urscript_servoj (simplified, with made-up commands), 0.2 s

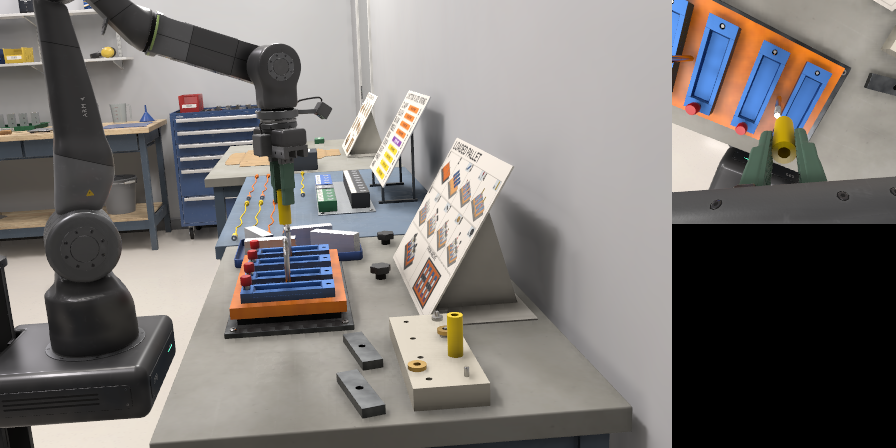R joints -21 9 101 0 71 -10, 400 58 217, 0 0 -100, 50 -86 0, 20. Torso joints 455. Base. Camera 449 -1183 454, 3 97 -23, 100 -4 -6
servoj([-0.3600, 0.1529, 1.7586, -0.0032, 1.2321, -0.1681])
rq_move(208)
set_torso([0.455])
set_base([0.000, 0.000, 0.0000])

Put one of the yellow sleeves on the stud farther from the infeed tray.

servoj([-0.3868, 0.1570, 1.7817, 0.0039, 1.2031, -0.1431])
rq_move(232)
set_base([0.000, 0.000, 0.0004])
